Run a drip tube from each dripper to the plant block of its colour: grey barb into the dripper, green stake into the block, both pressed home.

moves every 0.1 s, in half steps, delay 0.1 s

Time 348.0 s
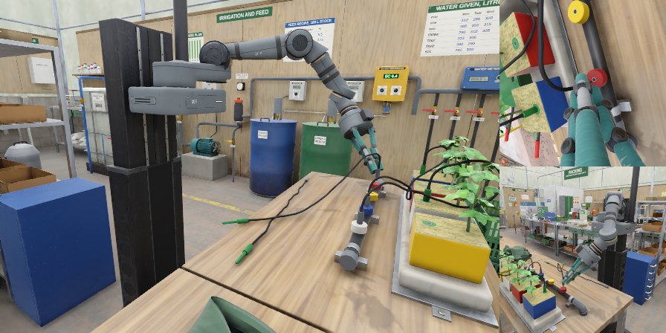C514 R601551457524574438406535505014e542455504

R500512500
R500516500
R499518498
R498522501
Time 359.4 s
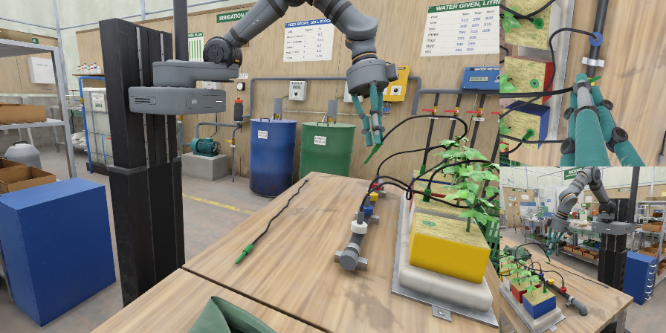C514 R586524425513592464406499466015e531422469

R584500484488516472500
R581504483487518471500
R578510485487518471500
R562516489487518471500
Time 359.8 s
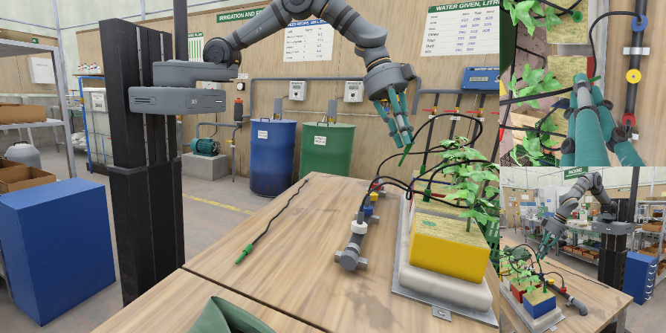C514 R604524422525586455404517478015e537431472

R543522492488516472500
R523522497491512478500
R509520500493508486500
hold
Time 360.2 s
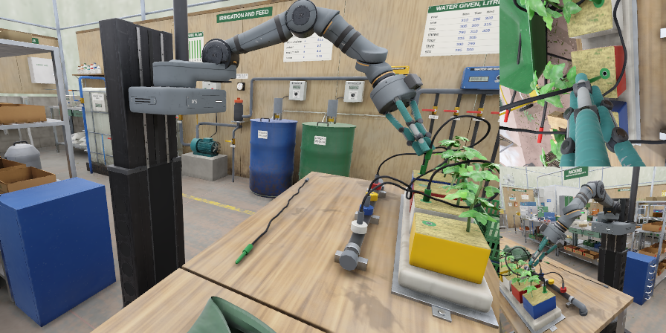C514 R614528421535576445407534488015e540442477

R499504498499502498500
hold
hold
hold
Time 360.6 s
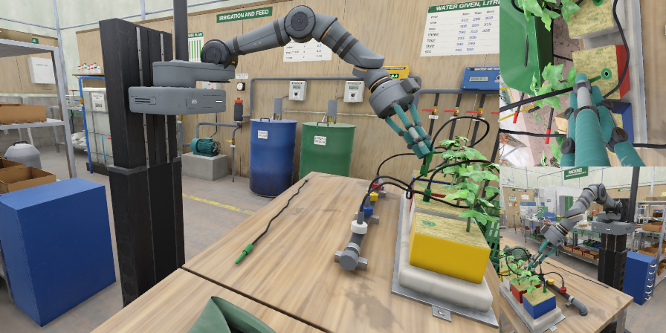C514 R614529421536574443407536489015e539444478

R498514501
R497524499497500499500
R499526498
R500520500499500498500
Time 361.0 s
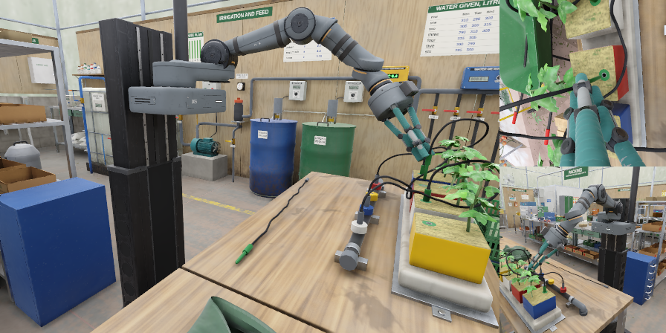C514 R614532421536574443407536489015e539446478

R498520501
R500522500
R500526500
R500530500
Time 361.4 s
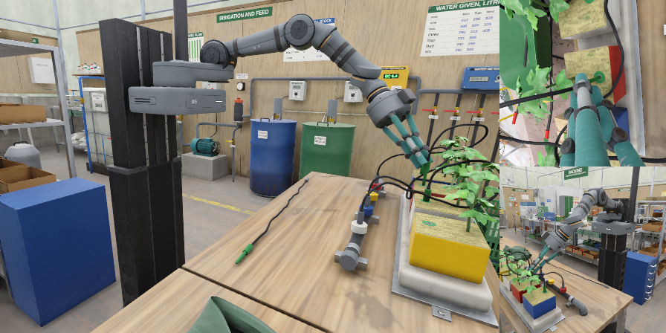C514 R614536421536574443408537489015e540450479

R500532500
R498536501
R498538501
R498542501
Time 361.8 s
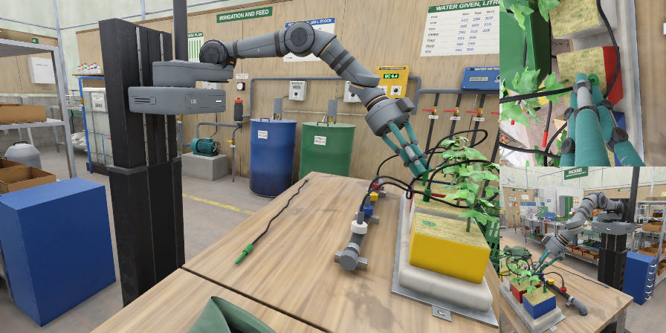C514 R614541421537573442408538489015e540455479

R498538501
R498532501
R496530502
R498532501
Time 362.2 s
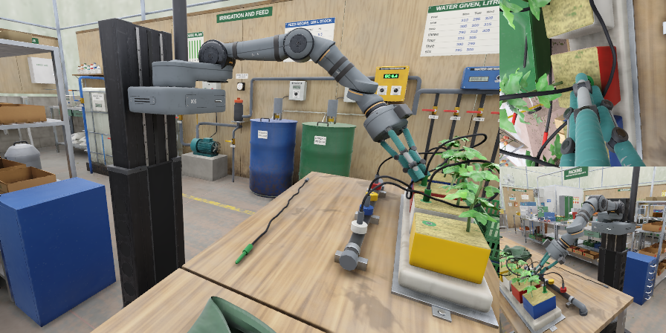C514 R614545421537572441408538488015e540460479

R498534501
hold
hold
R498520501
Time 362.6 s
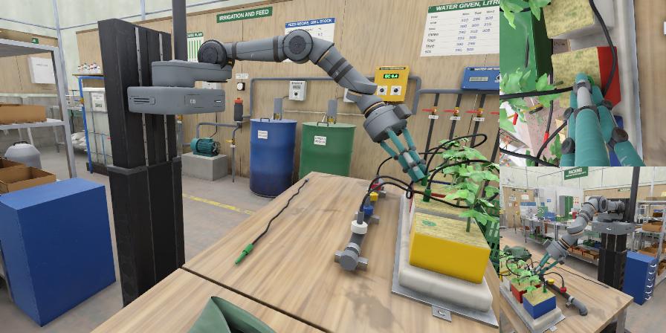C514 R614545421538571441409539488015e540460479

R498508501
R498502501
R500498500
hold
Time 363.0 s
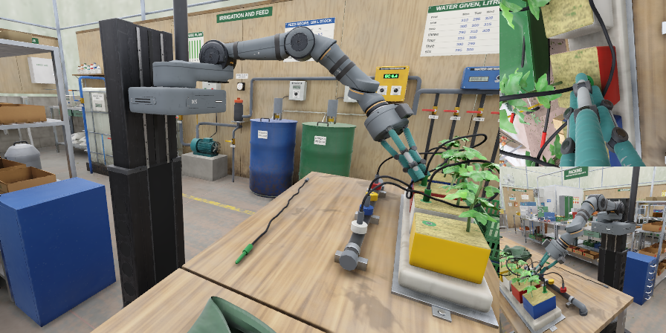C514 R614545421537573443408537489015e540458479

R500498500500500500511
hold
hold
hold
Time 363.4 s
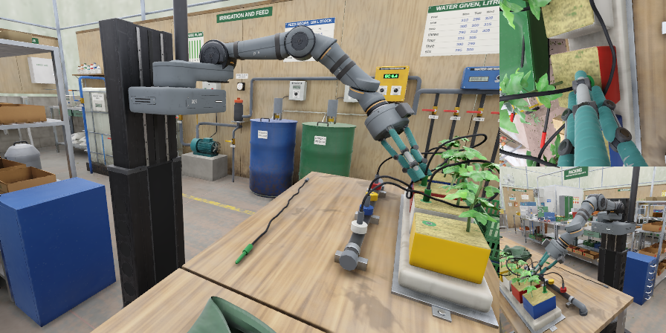C514 R614544421536573443408537489025e540458478

R499498503500500500514
R494486510
R487474518500500500517
R483464524
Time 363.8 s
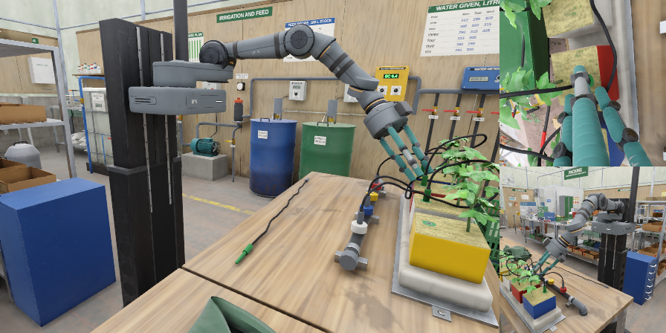C514 R613543422537573443408537489041e540456479

R483462524
R489472519
R494484510
hold
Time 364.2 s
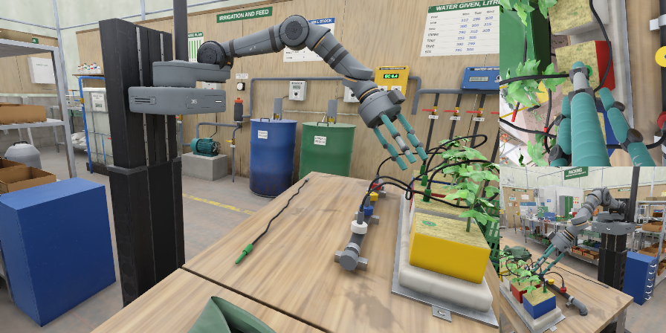C514 R610536427537573443408537489046e536449484

hold
hold
hold
R487496505512506501506
R469492509526510502500
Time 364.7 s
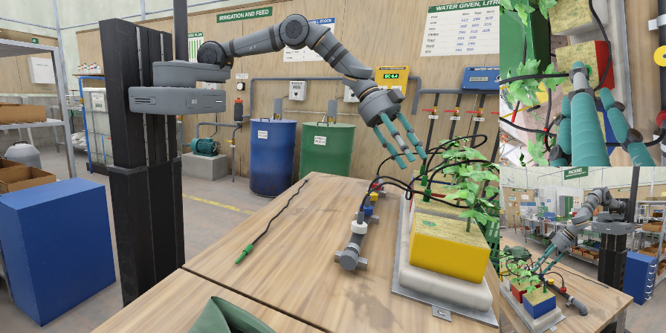C514 R610536427536574443408537490046e536448484

R445488510533514503500
R426488513535516502500
R418486519537516502500
R415486523538516503500
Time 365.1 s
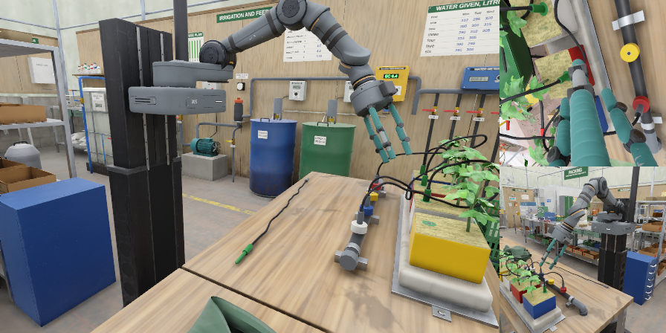C514 R597533430530586458407536508052e533435479

R419492526538516505500
R422496531540516504500
R427500542539516502500e474448453
R435504553538516503500e477456460
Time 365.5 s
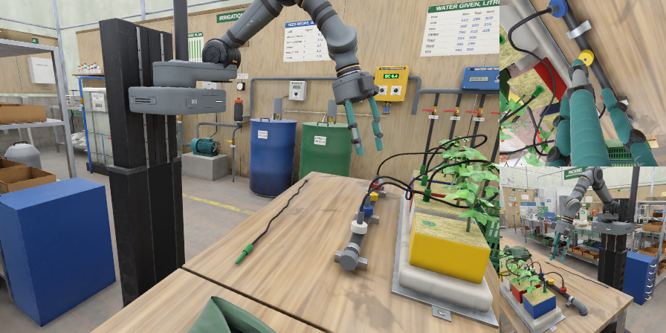C514 R581531436525595479409530527052e526420471

R444510562538516505500e484474468
R454514568538516505500e489486474
R466518574539516502500
R474520576539514502500
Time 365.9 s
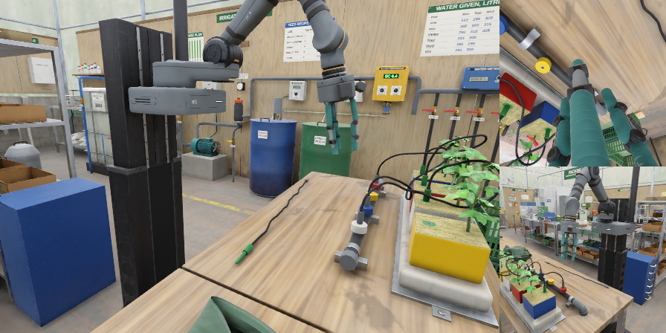C514 R569533449522598502412518545052e522414464

R480524575539514502500
R482530574538516503500
R483536572538516503500
R484540571537516502500
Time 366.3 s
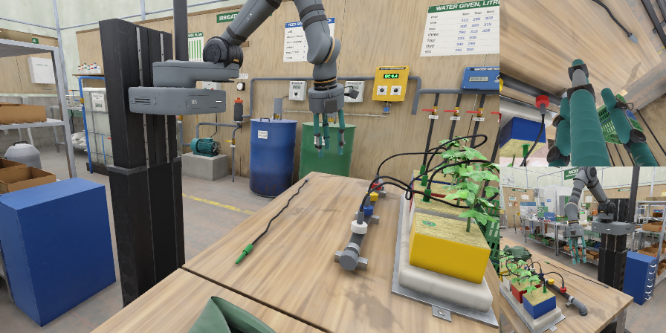C514 R565539465521594526418503557052e523417461

R486546565537516502500
R485550559537516502500
R487556554537516502500
R488558547537516502500
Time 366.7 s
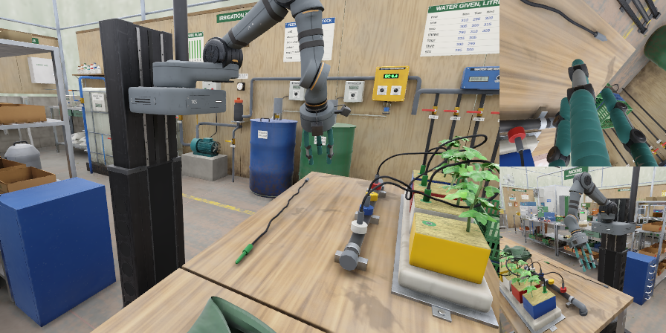C514 R562549479524585547425485565052e528428455

R490552537537516502500
R492542524535516502500
R494528514528512502500
R496516509516508501500
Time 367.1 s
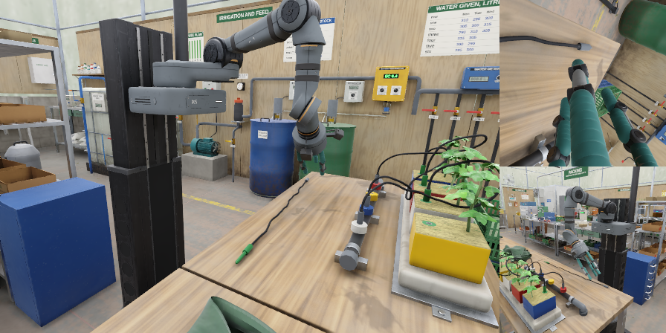C514 R560559486529570565434466567052e532447444

R498508505507504501500
hold
hold
hold
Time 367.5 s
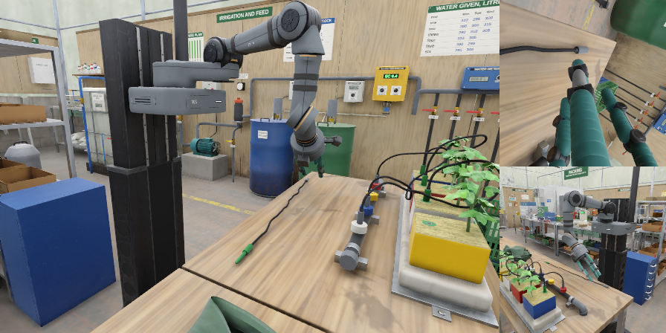C514 R560561487531567568435463566052e532453441

R495506512500500500472
R489514523
R487520536
R485526541
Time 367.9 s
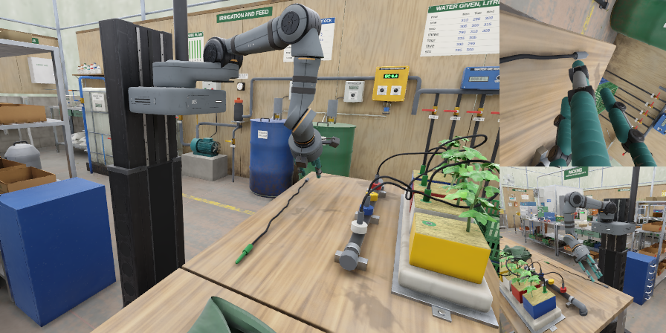C514 R558562490531567568435463566046e532454442

R488530542
R492532538500498500500
R499530530
R503526519
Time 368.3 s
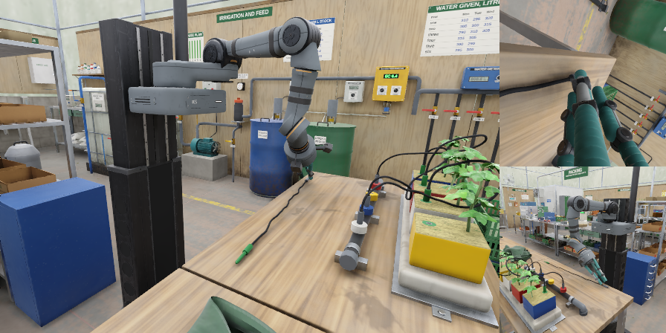C514 R556569499530567568435462566024e534460447

R504520512
R504512507499500498476
R502506504
R502508504
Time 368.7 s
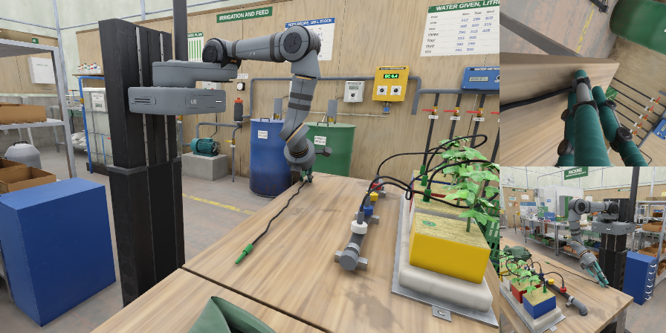C514 R557572501530567568434463566021e535464449

R504506503
hold
hold
R504490498488494499500
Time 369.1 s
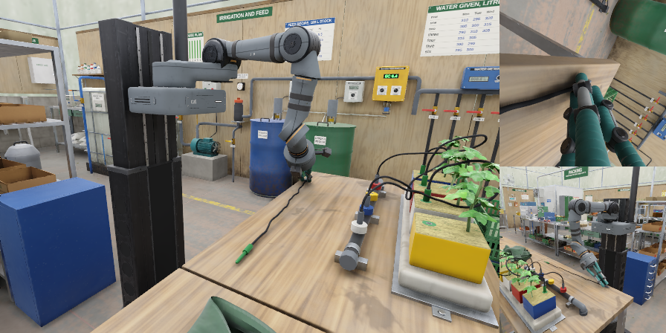C514 R557572501531567568434463566015e535464450

R507472492476488497500
R507448483470484495500
R508432471469484496500
R510430463469484496500
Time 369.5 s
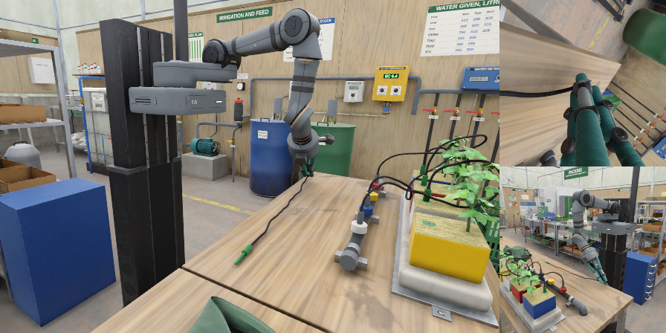C514 R558565498527577558428476565014e535452456

R515438459469482496500
R518446451469482496500
R521452444467482497500
R521462440467482497500
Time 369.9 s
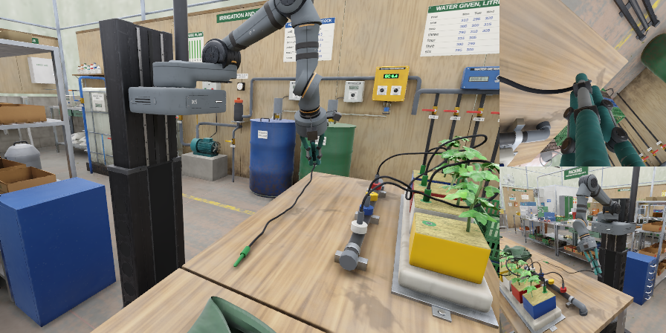C514 R561552488524588541419494559014e531432464

R522472437467482497500
R524480436468484494500
R526486437468484494500
R525490438466482495500
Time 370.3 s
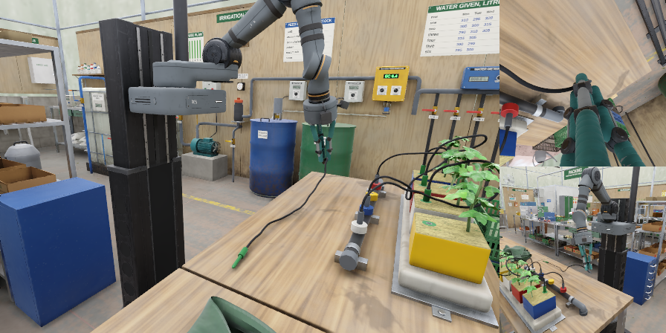C514 R566546475523595522413510548014e528422468

R525492438466482495500
R524494436466484495500
R522494437467484497500
R522494442469484496500
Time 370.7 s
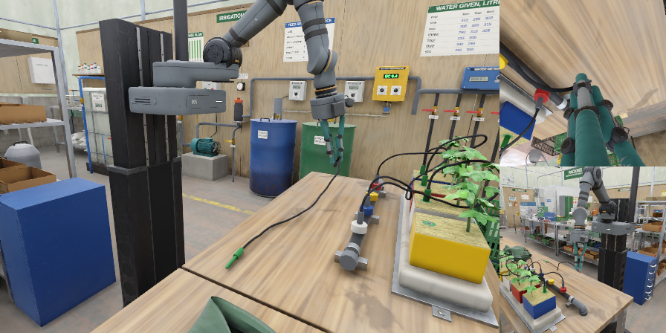C514 R571544461525597501408523532014e529420469

R523494448472486494500e512498492
R523494448470486495500e512500489
R522494442469484496500e511506495
R523496439469482496500
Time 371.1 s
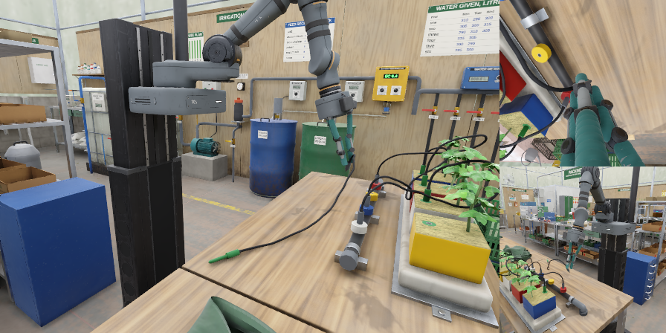C514 R576543449529594483406531515014e531419467

R530496444468482494500
R535500449466484495500
R538506451466484495500
R533516463466484495500
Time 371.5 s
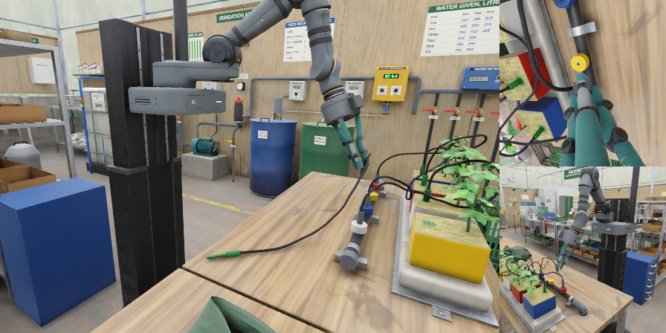C514 R583543437535587466407536495014e534423467

R525526478466482495500
R514528493470484495500
R505522502480490497500
R502514504490494498500
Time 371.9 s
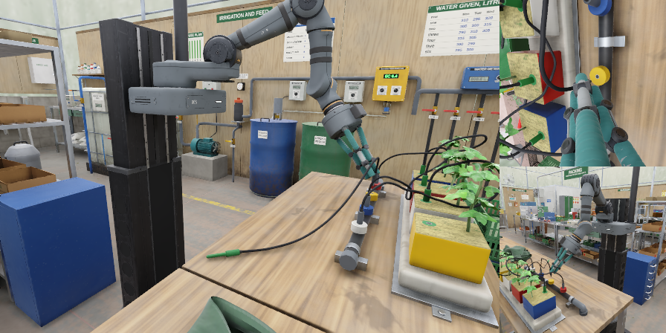C514 R587548433543577452410535476014e541433470

hold
hold
hold
R497508499499500498500
